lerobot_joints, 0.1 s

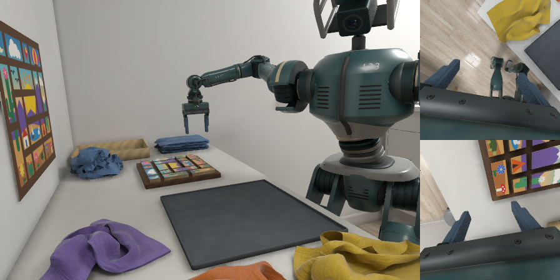R joints 67 136 -81 101 -75 79 -96, 92 -645 136, 0 -1 -100, 88 -48 1, 78. L joints 135 58 -110 106 -62 102 -133, 393 283 295, 0 0 -100, 0 -100 0, 110. Torso joints 331. Base. Camera 1042 314 338, -72 -67 -18, -67 74 -6
{"right_j1.pos": 66.8, "right_j2.pos": 135.9, "right_j3.pos": -80.9, "right_j4.pos": 101.2, "right_j5.pos": -75.3, "right_j6.pos": 79.3, "right_j7.pos": -95.8, "right_grip.pos": 71, "left_j1.pos": 135.3, "left_j2.pos": 58.1, "left_j3.pos": -109.6, "left_j4.pos": 105.9, "left_j5.pos": -62.4, "left_j6.pos": 102.5, "left_j7.pos": -133.2, "left_grip.pos": 100, "t1.pos": 331.2, "forward.pos": 0.0, "left.pos": 0.0, "turn_left.pos": 0.0}

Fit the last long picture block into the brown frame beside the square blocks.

{"right_j1.pos": 66.5, "right_j2.pos": 136.9, "right_j3.pos": -80.0, "right_j4.pos": 100.5, "right_j5.pos": -74.6, "right_j6.pos": 80.5, "right_j7.pos": -97.2, "right_grip.pos": 77, "left_j1.pos": 135.3, "left_j2.pos": 58.1, "left_j3.pos": -109.6, "left_j4.pos": 105.9, "left_j5.pos": -62.4, "left_j6.pos": 102.5, "left_j7.pos": -133.2, "left_grip.pos": 100, "t1.pos": 331.1, "forward.pos": -0.2, "left.pos": 0.0, "turn_left.pos": 0.0}
